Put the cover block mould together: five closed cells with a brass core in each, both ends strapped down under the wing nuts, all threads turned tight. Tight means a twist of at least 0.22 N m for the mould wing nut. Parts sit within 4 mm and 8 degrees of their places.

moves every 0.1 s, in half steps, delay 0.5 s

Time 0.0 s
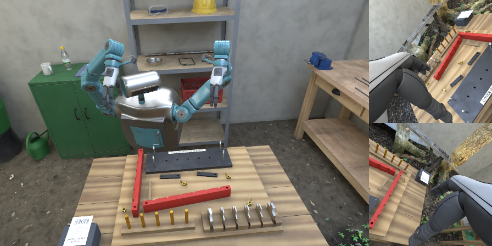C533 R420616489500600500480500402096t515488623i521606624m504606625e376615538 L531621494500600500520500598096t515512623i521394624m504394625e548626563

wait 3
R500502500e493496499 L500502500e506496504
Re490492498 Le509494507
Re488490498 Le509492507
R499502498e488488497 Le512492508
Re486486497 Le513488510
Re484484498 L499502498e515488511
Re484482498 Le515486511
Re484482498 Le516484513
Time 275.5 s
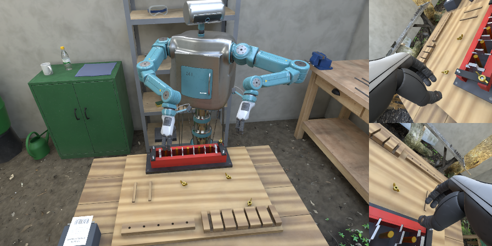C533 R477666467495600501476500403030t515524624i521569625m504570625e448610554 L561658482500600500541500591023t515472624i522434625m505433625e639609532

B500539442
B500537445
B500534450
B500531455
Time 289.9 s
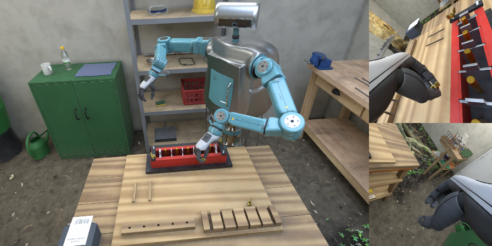C533 R442658568500600500415500448030t515524624i521569625m504570625e465604654 L512682466500600500576500565009t515467625i521443626m503442626e595635452

L395494540500496500500
L395498540498496501500t500493498i500504499m501503499
L400504536499496503500i500504498
L409510532499496503500
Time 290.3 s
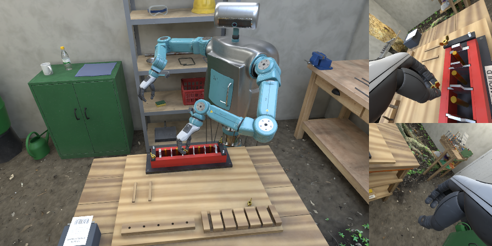C533 R442658568500600500415500448030t515524624i521569625m504570625e465604654 L493676473500600500574500567009t515467625i521443626m503442626e577638456

L434516523
L459516515e467488529
L481510506
hold
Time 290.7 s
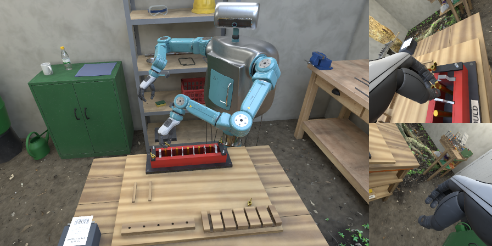C533 R442658568500600500415500448030t515524624i521569625m504570625e465604654 L468674483501600500572500569009t515466625i521443626m504441626e550637471

hold
hold
L500504500498498496500
L498508501495498493500
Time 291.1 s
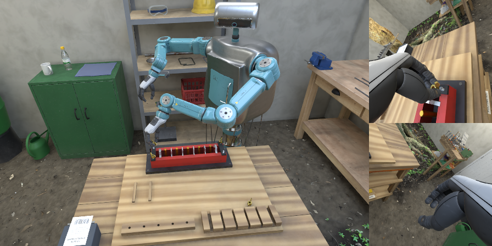C533 R442658568500600500415500448030t515524624i521569625m504570625e465604654 L456677488500600500571500571009t515466625i521443625m504441626e542635479

L498512501495500493500
L500516500
R500500500 L500516500
L500512500
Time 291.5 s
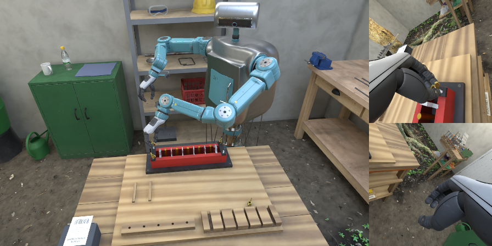C533 R442658568500600500415500448030t515524624i521569625m504570625e465604654 L456677487501600499571500571009t515466625i521443625m504441626e542635479

L500506500
hold
hold
hold
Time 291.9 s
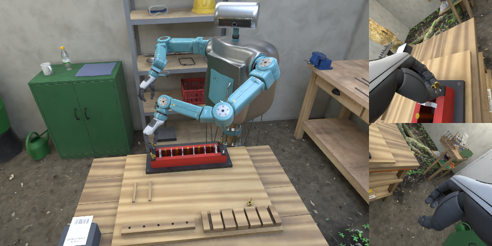C533 R442658568500600500415500448030t515524624i521569625m504570625e465604654 L455680487504600497571500571009t515466625i521443625m504441626e540635481

L500504500
L500508500
hold
Lt501493498i500502500
hold
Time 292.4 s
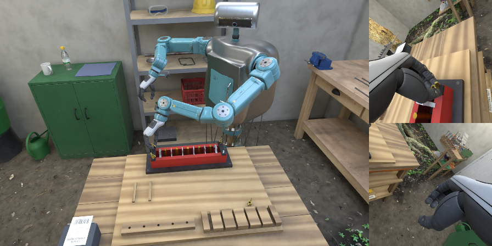C533 R442658568500600500415500448030t515524624i521569625m504570625e465604654 L455681487504600497571500571009t515466625i521443625m504441626e541635481

Lm500504498
Lt501494498m500503498
Lt500498500i500501500m500501500
L500502500t500501500i500499500m500499500
Lt500501500i500498500m500498500
Lt500502500i500498500m500498500
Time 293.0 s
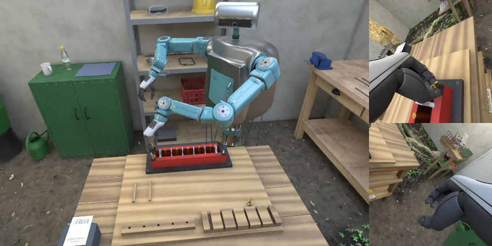C533 R442658568500600500415500448030t515524624i521569625m504570625e465604654 L455682487503600497571500571011t515468625i521442626m504441626e541636481

Lt500502500i500497500m500497500
L502498499t500505500i500493500m500494500
L507480495500502500500t500509500i500489500m500490500
L517462489500506500500t500507500
L540456472500514500500
L565464458500522500500m500499500
L583484445500528500500
L592502440502532499500e607500420
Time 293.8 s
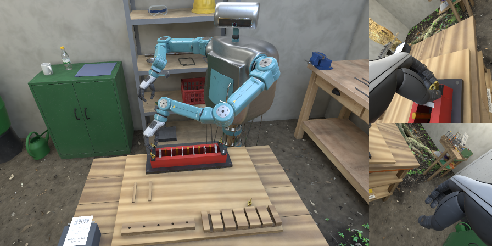C533 R442658568500600500415500448030t515524624i521569625m504570625e465604654 L456682487504600497571500571017t515470625i521439626m504437626e541636481

L594514439502532499500e617494427
L594518441502532499500e620488439
L594520441502532499500e622482449
L594520439502532499500e619472459
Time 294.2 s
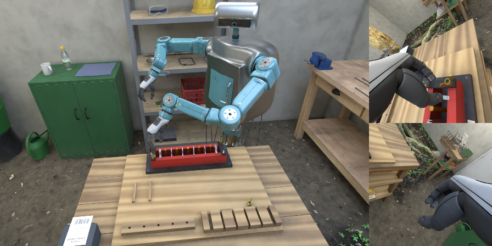C533 R441658568500600500415500448030t515524624i521569625m504570625e465604655 L466673481502600496579500562032t515477625i522430626m504429626e554636467

L592522440502530499500e615464469
L592520440502530499500
L594520439502532499500
L594522439502532499500
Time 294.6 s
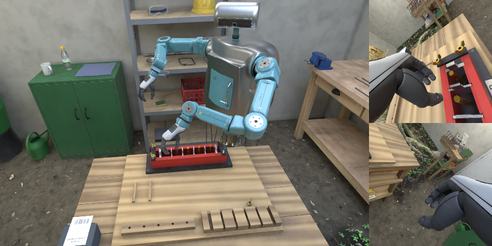C533 R442658568500600500415500448030t515524624i521569625m504570625e465604655 L483676469502600496590500544032t515477625i522430626m504430626e573634456

L592522440502532499500
L592520440502532499500
L592520440502532499500
L594522439502532499500
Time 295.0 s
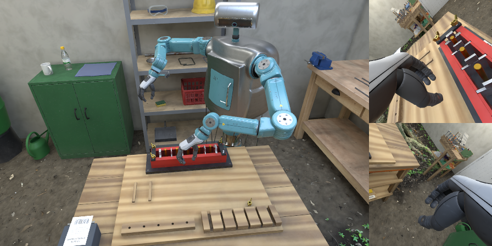C533 R442658568500600500415500448030t515524624i521569625m504570625e465604655 L502680456501600497597500522032t515477625i522430626m504430626e597627448

L594522439502532499500
L592520440502532499500
L590520440503534501500
L589518443503534501500
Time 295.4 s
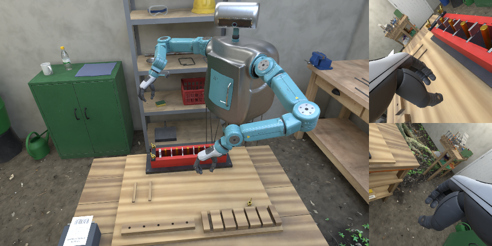C533 R442658568500600500415500448030t515524624i521569625m504570625e465604655 L525685442501600498600499496032t515477625i522430626m504430626e618614448

L585518445501532502500
L579518450500528500500
L557520465500520500500
L533520480499512498500
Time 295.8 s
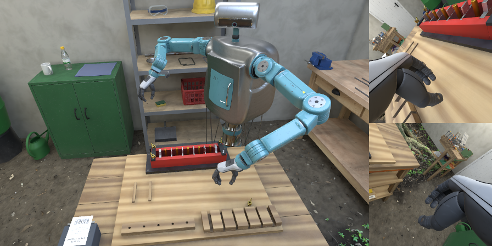C533 R442658568500600500415500448030t515524624i521569625m504570625e465604655 L544689428501600499596499474032t515477625i522430626m504430626e623610449

L514512492499506498500
L503504497
hold
hold
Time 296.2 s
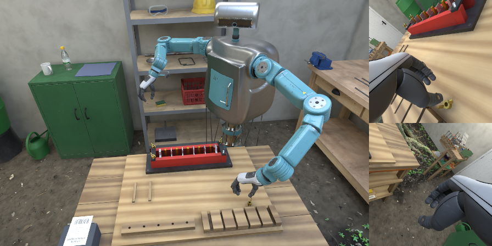C533 R442658568500600500415500448030t515524624i521569625m504570625e465604655 L560693418499600500589501455032t515477625i522430626m504430626e623612449

L500512500500502500500t500496500i500504500m500504500
L500522500500504500500t500493500i500506500m500506500
L499528503499504498500i500506500m500506500
L498524501499504498500t500494500i500507500m500506500
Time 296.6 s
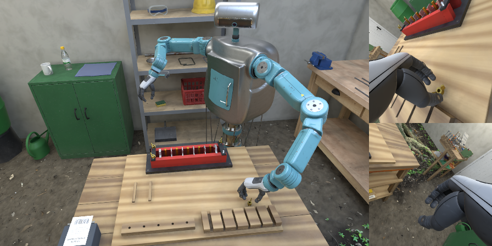C533 R442658568500600500415500448030t515524624i521569625m504570625e465604654 L564695415500600500587500450032t515477625i522430626m504430626e622615449

L500516500t500495500i500506500m500506500
Lt500495500i500507500m500506500
Lt500495500i500507500m500506500
Lt500499499i500507499m500501499
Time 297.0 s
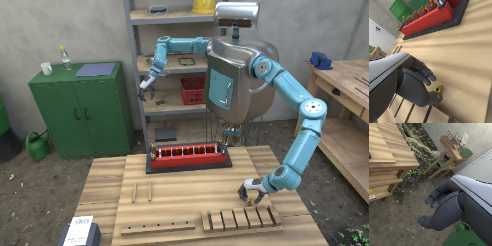C533 R442658568500600500415500448030t515524624i521569625m504570625e465604654 L564698415500600500586500449023t515472625i522434626m504434626e620617449

Lt500497499i499503499m500502499
L500502500t501492497i499503498m500503498
Lt501492498
L500500500
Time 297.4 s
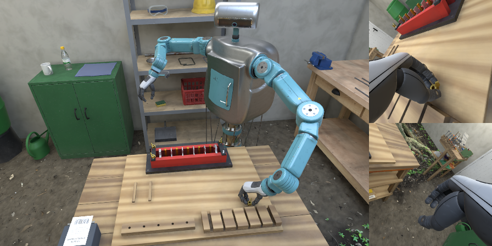C533 R442658568500600500415500448030t515524624i521569625m504570625e465604654 L564701415500600500585500447011t515467625i522441626m504440626e619619449

L500494500
L499488503
L495480513500496500500
L490476528500494500500
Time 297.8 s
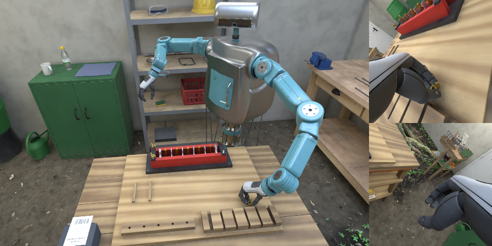C533 R442658568500600500415500448030t515524624i521569625m504570625e465604654 L564701415501600500585499447010t515467625i521444626m504441626e619619449

L482470551500488500500
L476468571500484500500
L471466586501482502500
L468464589501482502500t500493498i500504499
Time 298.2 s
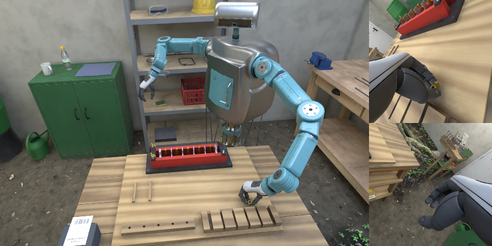C533 R442658568500600500415500448030t515524624i521569625m504570625e465604654 L564700415501600500585499447009t515466624i521443625m504441625e619618449

L469464591503480501500t500492498i500505499
L469464591502480499500m501503499
L469464591502480499500
L467464592501482502500e507478506
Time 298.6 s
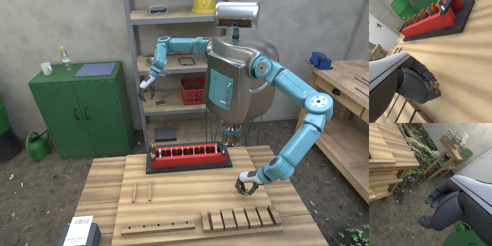C533 R442658568500600500415500448030t515524624i521569625m504570625e465604654 L560693428501600499590499456009t515466624i521443625m504441625e628605451

L469464591501482502500e504490505
L467466587503480501500
L470474582503480501500
L472484577503482501500
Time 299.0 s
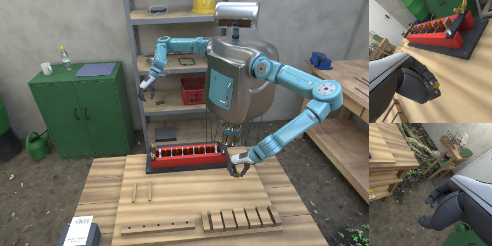C533 R442658568500600500415500448030t515524624i521569625m504570625e465604654 L554686447501600499595499469009t515466624i522444626m504441626e632595452

L478492557500486500500
L485500537500490500500
L493502518t500493499i499504499
Lt500494499i499503499
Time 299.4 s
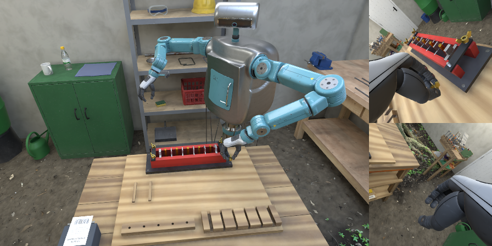C533 R441658568500600500415500448030t515524624i521569625m504570625e465604654 L548679463501600500598499481009t515466624i522444626m504441626e633594453

L501500502
L500500500
L500502500
L500508500
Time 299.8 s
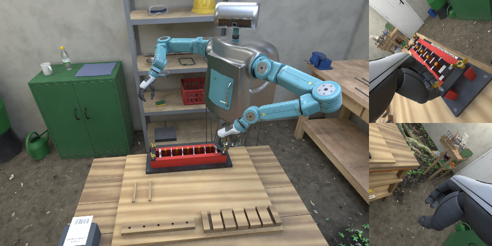C533 R442658568500600500415500448030t515524624i521569625m504570625e465604654 L544677476501600500600499491009t515466624i522444626m504441626e630600451

L500516500
L500518500
L500516500
hold
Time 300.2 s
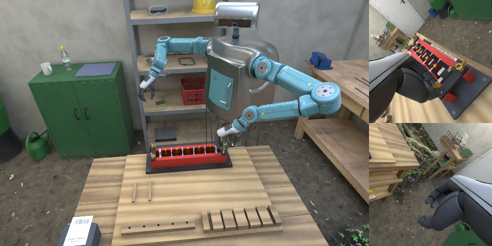C533 R442658568500600500415500448030t515524624i521569625m504570625e465604654 L543677477500600500600500491009t515467625i521444626m504441626e630601451

hold
hold
L500504500
L500508500
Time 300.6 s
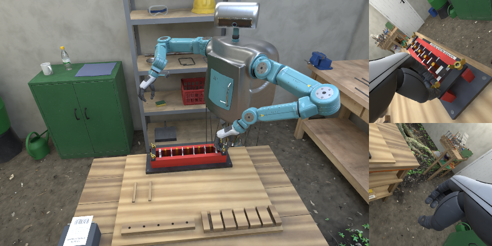C533 R442658568500600500415500448030t515524624i521569625m504570625e465604654 L543680477500600500600500491009t515467625i521444626m504441626e630602451

hold
L500504500
Lt500493498m500503499
Lt500492498i500504499
